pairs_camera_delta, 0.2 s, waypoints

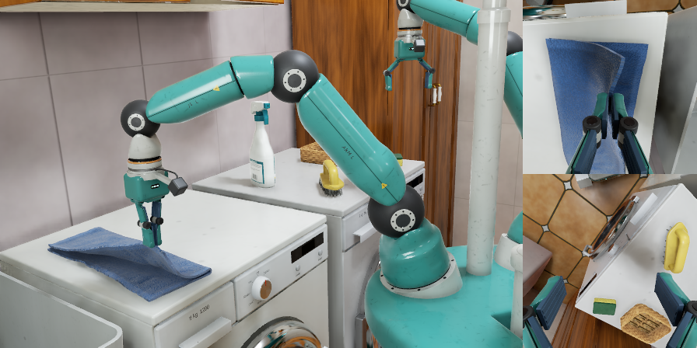R 404 -232 1428, 5 96 26, -100 6 -2, 96. L -212 125 1011, 4 97 25, -68 21 -70, 3. Camera 469, -5 -96 -26

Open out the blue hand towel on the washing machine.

L: position x=+25 y=-35 z=+18 rotation rx=-1.3 ry=-0.1 rz=+0.7 grip=+2
